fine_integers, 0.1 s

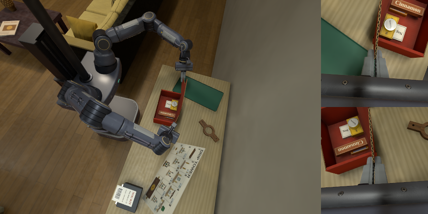R 632 -207 175, 19 67 -72, 96 -27 0, 2. L 629 142 175, 15 -52 -84, -96 -28 0, 2. Base. Camera 590 -475 1027, -7 40 -91, 97 24 4
63226,-20721,17496,-20404,-15417,-8295,195,62925,14187,17465,21825,-16344,6463,195,0,0,0

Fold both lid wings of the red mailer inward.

62179,-20234,17510,-21906,-13858,-8882,0,61831,13703,17478,23350,-14636,6894,42,3,1,-1
